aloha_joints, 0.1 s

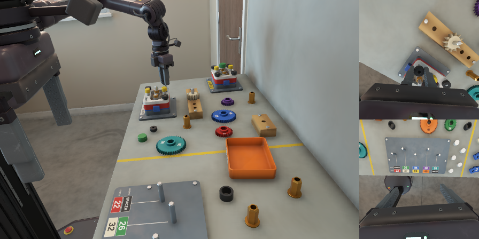R joints 14 137 -9 117 -74 44 113, 340 -436 314, 0 0 -100, 0 -100 0, 110. L joints 106 48 -116 90 -75 10 155, 524 289 105, 0 0 -100, 41 -91 1, 25. Torso joints 766. Base. Camera 483 -712 470, 8 87 -49, 99 -14 -9
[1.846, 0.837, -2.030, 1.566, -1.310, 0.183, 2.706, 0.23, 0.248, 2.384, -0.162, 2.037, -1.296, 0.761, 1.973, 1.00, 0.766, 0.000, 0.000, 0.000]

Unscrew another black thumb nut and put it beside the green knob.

[1.923, 0.821, -2.060, 1.650, -1.319, 0.219, 2.427, 0.16, 0.248, 2.385, -0.162, 2.036, -1.296, 0.763, 1.971, 1.00, 0.765, 0.000, 0.000, 0.000]
